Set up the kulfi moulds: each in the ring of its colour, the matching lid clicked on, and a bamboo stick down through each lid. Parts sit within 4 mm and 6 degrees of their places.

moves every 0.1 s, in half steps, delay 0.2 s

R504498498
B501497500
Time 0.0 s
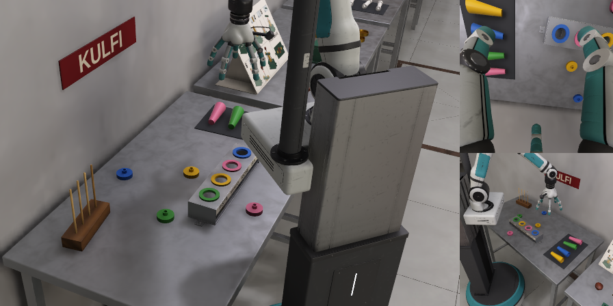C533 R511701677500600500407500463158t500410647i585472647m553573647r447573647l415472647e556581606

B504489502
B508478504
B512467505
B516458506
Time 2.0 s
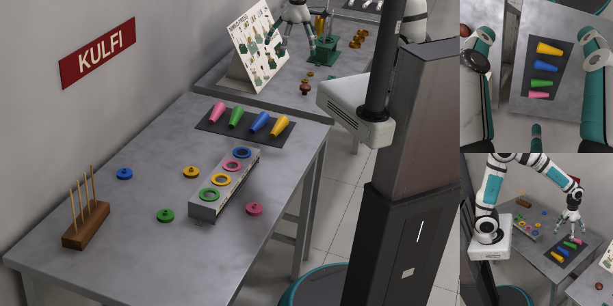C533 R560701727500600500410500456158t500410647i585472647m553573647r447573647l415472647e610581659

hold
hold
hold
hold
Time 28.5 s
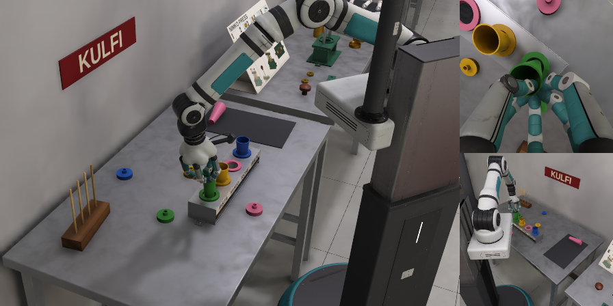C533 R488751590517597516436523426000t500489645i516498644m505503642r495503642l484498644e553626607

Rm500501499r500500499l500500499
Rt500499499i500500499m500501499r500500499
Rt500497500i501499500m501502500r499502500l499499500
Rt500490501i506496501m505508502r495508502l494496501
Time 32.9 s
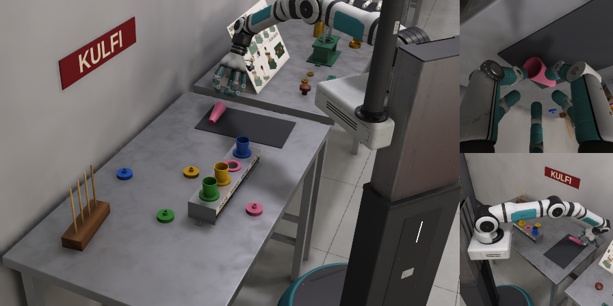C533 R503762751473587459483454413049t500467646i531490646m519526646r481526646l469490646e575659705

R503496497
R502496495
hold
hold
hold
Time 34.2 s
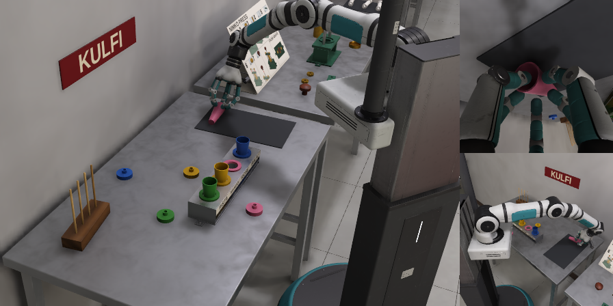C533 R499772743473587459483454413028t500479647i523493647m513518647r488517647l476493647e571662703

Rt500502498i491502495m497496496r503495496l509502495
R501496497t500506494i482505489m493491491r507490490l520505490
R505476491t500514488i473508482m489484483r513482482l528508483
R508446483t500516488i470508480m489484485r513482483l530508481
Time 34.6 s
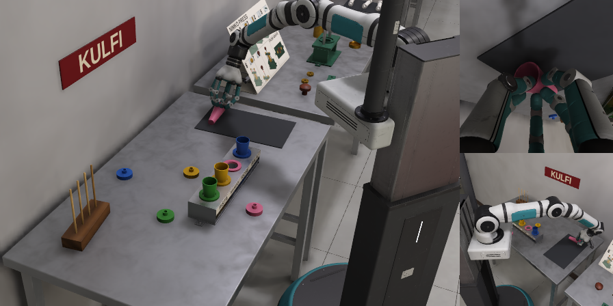C533 R499772743472587459483454413013t500484647i522494647m507510645r492511646l477494647e571662703

R509420470504498500500m490488488r511486487
R507410457507496501500t500514491i476502485m492493493r510491491
R501422434512490501500m492493494l524503485
R494444411518486501500t500511494i479504487m494494495r508493494l521504487
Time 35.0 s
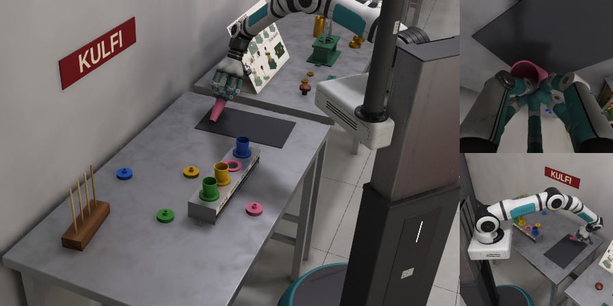C533 R500760739472588460484455412000t500488642i515499643m504502637r495502638l484498644e572649701

R490458397521482502500t500506497i485502492m497499499r504498498l514502492
R492464392521480502500
R494468393520482500500t500507496i484502491m496498499r505497498l515502491
R496468392522482499500t500508496
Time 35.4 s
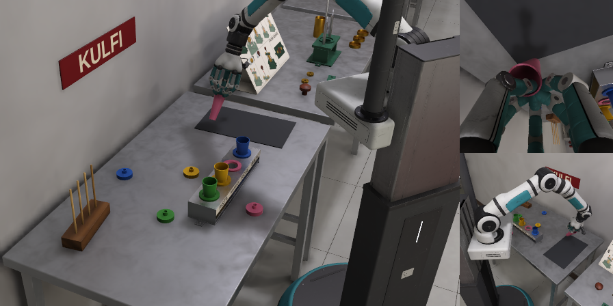C533 R498748717475592471496469405000t500488643i515499644m503502638r496502638l485498644e570621686

R500470391522480499500m496497498r505496497l516502491
R502472390520480500500i483502490
R507474392519480498500t500509495
R510474393519482498500m496496497l517502490
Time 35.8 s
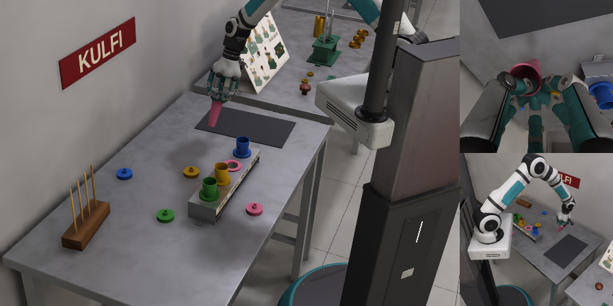C533 R497742694479596482510484402000t500488643i515499644m503502638r496502639l485498644e570607669

R513476391518482496500r506495496
R517478390518480496500
R520478393518480496500
R525480393518480496500i482502490m495496497
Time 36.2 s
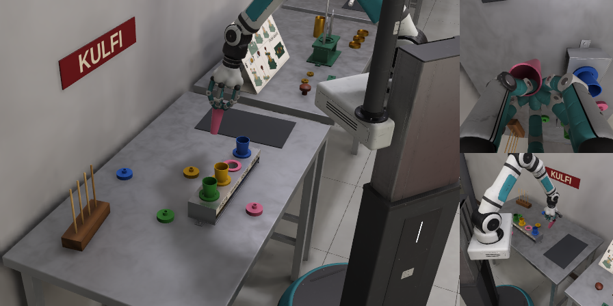C533 R499738674482598492521496402000t500488644i515499644m503502638r496502639l485498644e572599658

R529482393519480494500
R531484392519480494500
R532488394519480494500
R535492397516482493500
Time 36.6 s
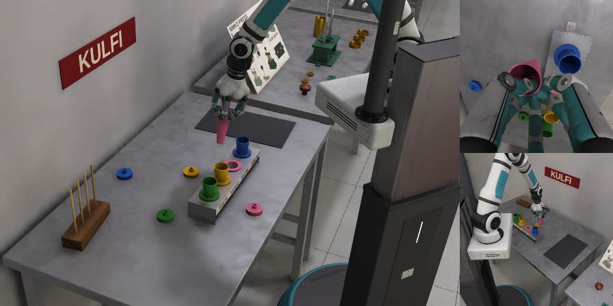C533 R505734652486599504536509407000t500488644i514499645m503502639r496502639l485498644e576593643

R535502410515484494500
R528512431513486494500
R517512460507490497500
R507506486
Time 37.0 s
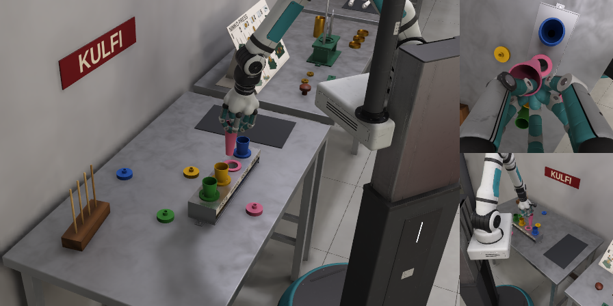C533 R512734630489598516549519415000t500488644i514499645m503502639r496502639l485498644e579590628

R504500500499500498500
hold
hold
R500500500
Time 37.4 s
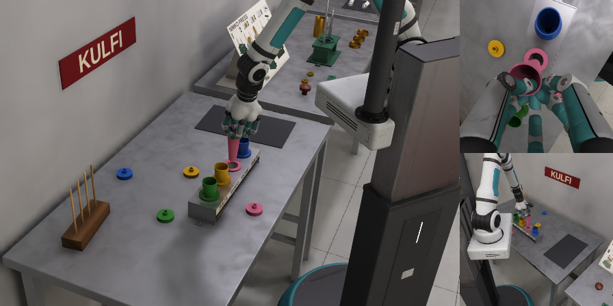C533 R513735628490598517551520416000t500488644i514499645m503502639r496502639l485498644e579591627

Rl518503490
R500508500503500501500
R500532500504500500500
R500560500504500500500t500510494
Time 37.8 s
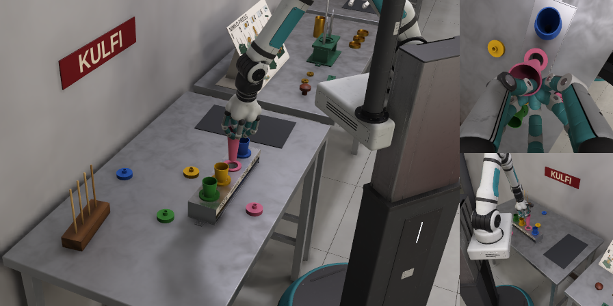C533 R513736628490598518551520416000t500488644i514499645m503502639r496502640l485498645e578591626

R500584500504500498500
R502586499t500506497i489502494m497497498r504497497l511502494
R503566501t500501500i498500499m499499500r501499500l502500499
R504538500t500499500i501500500m500501500r500501500l500499500
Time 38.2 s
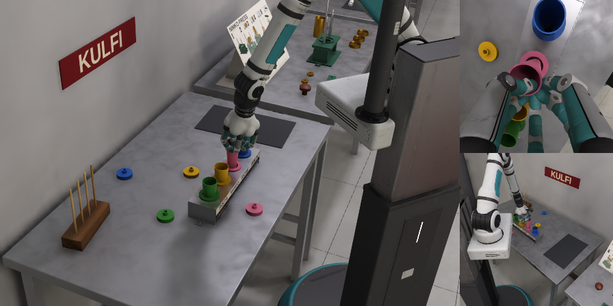C533 R512752628491598520551522417000t500488644i515499645m503502639r496502640l485498645e566601624

R503514501m500501500r500501500l500499500
Rt500499499i500500499r499501499l500500499
R502498499i500499499m501501499r499501499l500500499
Rt500496500i502498499m503503500r498503500l498499499
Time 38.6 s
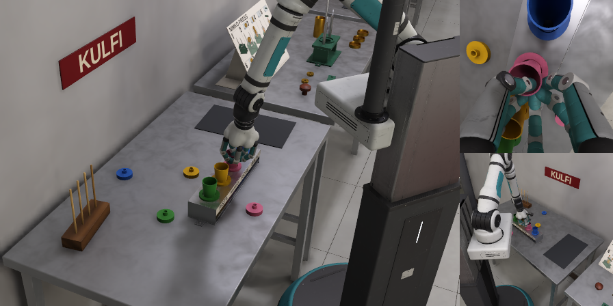C533 R513757628491598520551522417001t500486644i517499646m505503640r495503640l483497646e563605623

Rt500493501i504497500m507510504r494510503l496497500
Rt500492502i504496501m507512506r493512505l496496501
Rt500496502i501497501m505510505r495510505l499497501
R504478498498500501500t500495501i504497501m505509504r495509504l497497501
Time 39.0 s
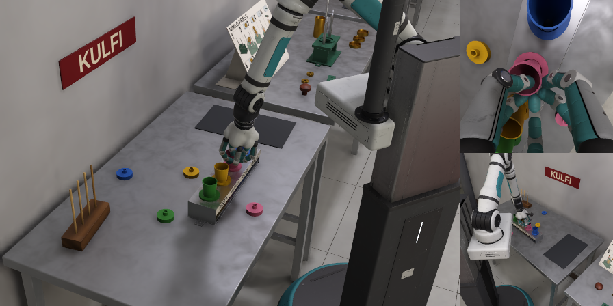C533 R513757628491598520551522417014t500481645i520496645m509509641r490509642l479496645e563605623

R505450491497500499500t500493500i507497500m506509502r495509502l494497500
R519448463495500498500t500490500i509496500m507510501r494510501l491497500
R537472429489500496500t500489501i511496501m506510501r494510501l489497501
R545502408486500493500t500491501i509497501m505509501r495508501l491497501
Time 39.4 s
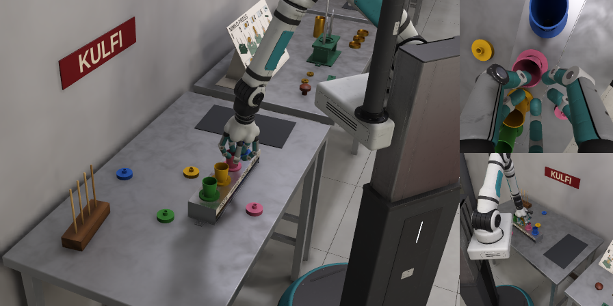C533 R513751626491598519551521417037t500473646i525492646m516520646r484521646l475492646e567601624

R546526406486500493500r497505500l494498500
R543548413486500493500
R537566425486500493500
R527574447486500493500
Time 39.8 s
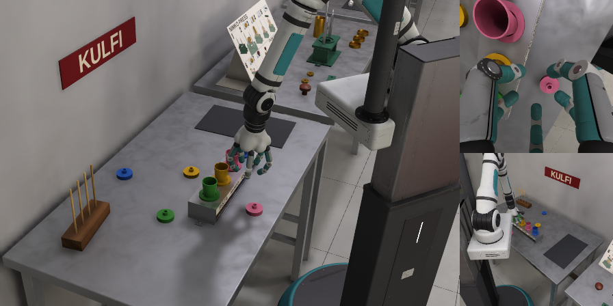C533 R522753607495599510552511415058t500463647i535489647m522530647r478529647l465489647e570599617

R518574470487500495500
R508552488
R504522498
R503502501497500499500
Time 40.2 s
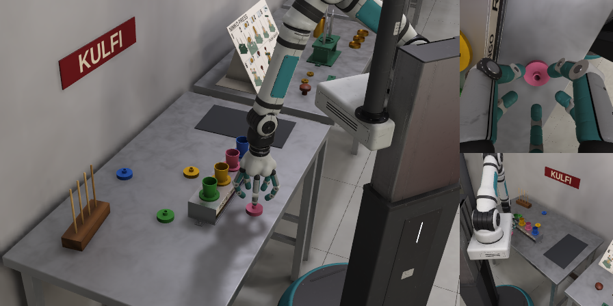C533 R527769597499600501552501415059t500462647i536489647m522531647r478530647l464488647e562611609

hold
hold
hold
hold
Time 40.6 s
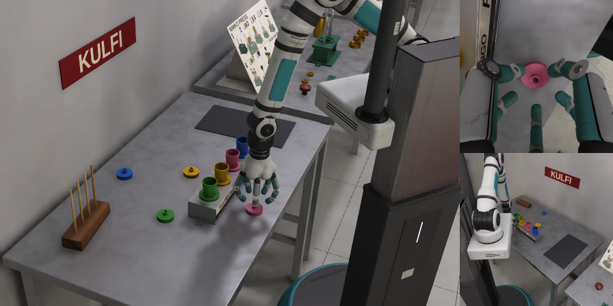C533 R527769597500600500552500415059t500462647i536489647m522531647r478530647l464488647e561611609

hold
R499500503
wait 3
R501524502
R501548502t500503500i497501500m499498500r501499500l502500500
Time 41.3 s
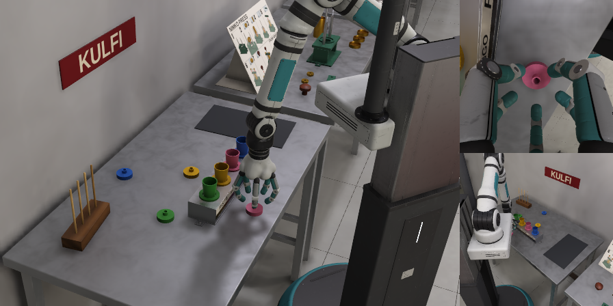C533 R527769597500600500552500415059t500462647i536489647m522531647r478530647l464488647e561611610

R502550504t500506500i494502500m497495500r503496500l505501500
R501536502t500506500m497495500
R503520501t500505500i495502500m496495500r503496500l505502500
Rt500501499i498500499m499499499r501499499l501501499
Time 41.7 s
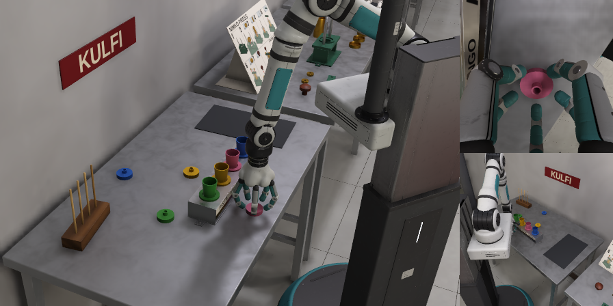C533 R527777597500600500552500415055t500465647i533489647m521529647r479529647l466489647e557618608

Rt500510496i487504494m492489494r508489495l512504495
Rt500518492i477507488m486480488r514480489l522508489
R501494502t500523488i470510482m481474482r519474482l530510483
R500468504t500523488i470510482r519474482l530510483
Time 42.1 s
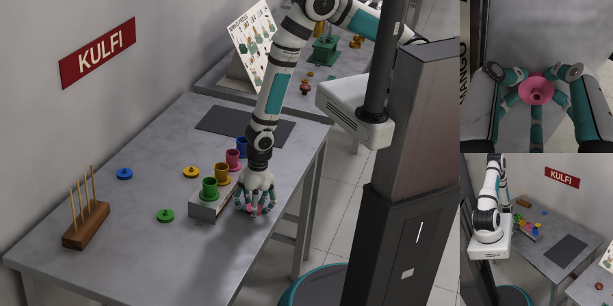C533 R527780597500600500552500415047t500469646i529490646m519525646r481526646l470490646e556620608

R498440510i471510484r518474483
R492418526i471511483
R482408543r517473483
R474410560
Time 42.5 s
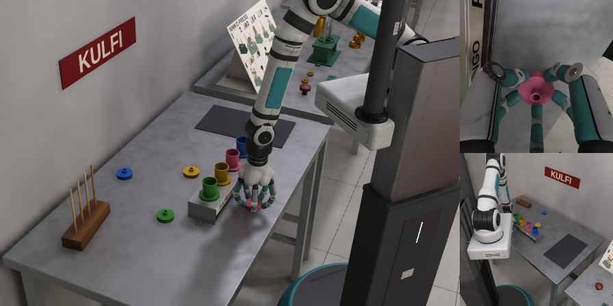C533 R527774598500600500552500415045t500471646i528490645m518525646r482526646l471490646e559615610

R471418568
R467424574
R464430577
R464436582
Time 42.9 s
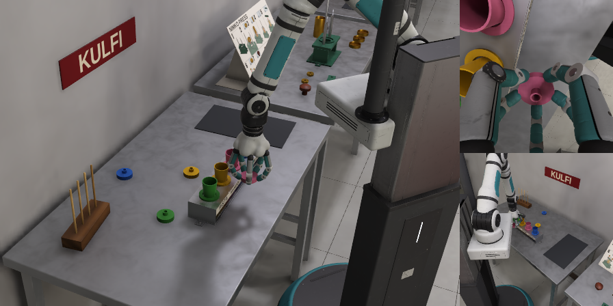C533 R520753611500600500552500415045t500471646i528491645m518525646r482526646l471490646e569599623

R464446582
R467472574
R475496557
R488504532
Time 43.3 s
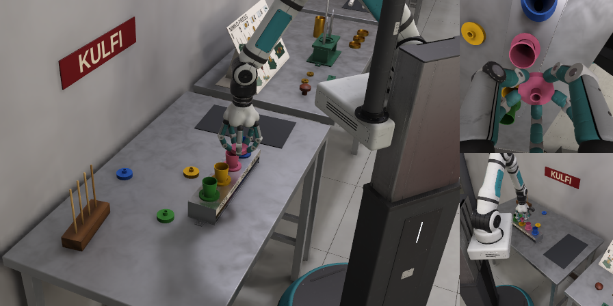C533 R512741628500600499552500415045t500471646i528491645m518525646r482526646l471490646e572596632

R498502510
hold
hold
R502498499i472511483m483474483r517473482l529512483
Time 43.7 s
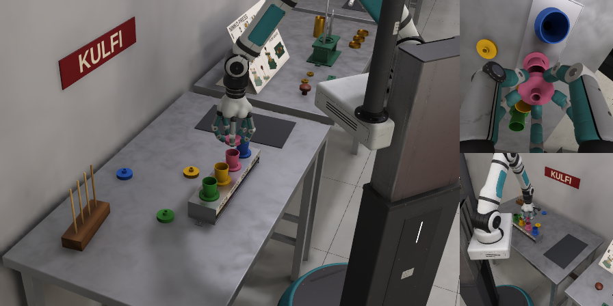C533 R509741634500600500552500415045t500471646i528491645m518525646r482526646l471490646e571597634

hold
R501512502495500502500
R502534505484500503500
R503546507481500502500
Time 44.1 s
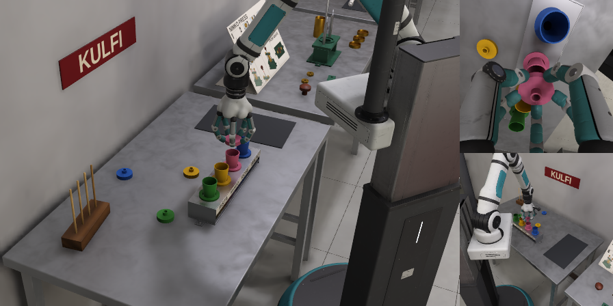C533 R509742634500600500552500415045t500471646i528491645m518525646r482526646l471490646e571597634

R502540505489500500500
R502526499
R501512493503500501500
R503506492506500499500
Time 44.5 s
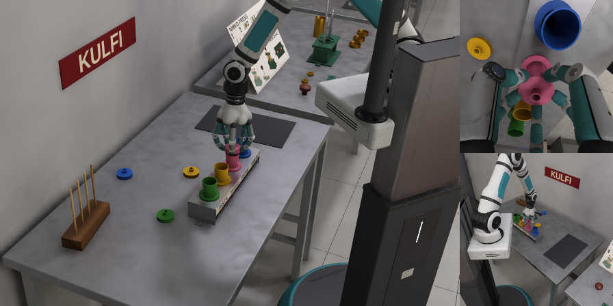C533 R509750635499599490552492415045t500471646i528491645m518525646r482526646l471490646e566601638

R505506496513500499500
R502506499513500501500
R502504499511500500500
R502502499506500499500
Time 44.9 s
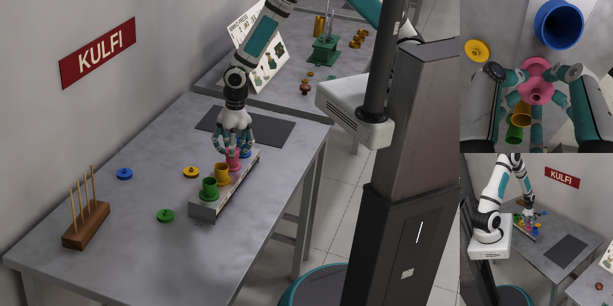C533 R509753634500600496552497415045t500471646i528491645m518525646r482526646l471490646e564603636

hold
R503498501
Ri472512484m482474483r517472482
hold
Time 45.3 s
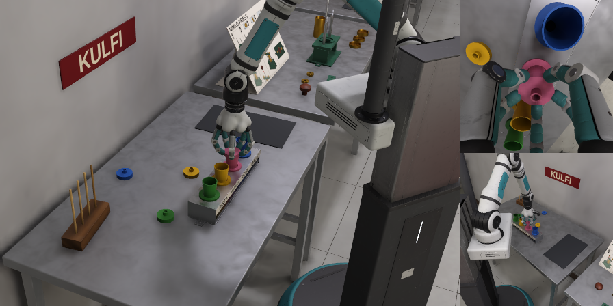C533 R509753634500600500552500415045t500471646i528491645m518525646r482526646l471490646e563604634

hold
R503508501
R503518501
R503522501
R504528500
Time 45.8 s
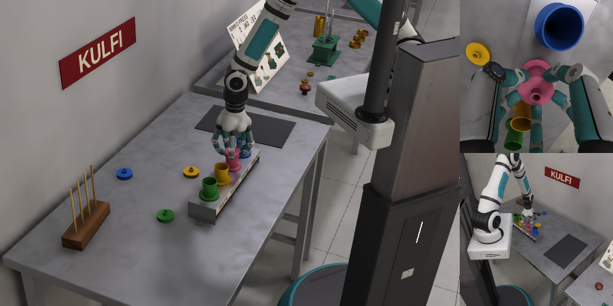C533 R509754634500600500552500415045t500471646i528491646m518525646r482526646l470490645e563604634

R504526500t500522488i469509481m481473481r519473482l530510482
R504522500
R504508500t500524487i468510480m480472480r520471480l532510481
R504488500t500526485i465511477m478470477r521469477l535512478
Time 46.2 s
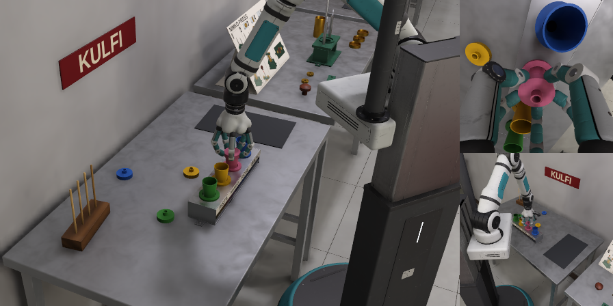C533 R509755634499600500552500415045t500471645i528491645m518525645r482526645l471490645e562605634

R505464502t500527485i464512476m477469476r522468476l536512477
R503448503
R504460500
hold
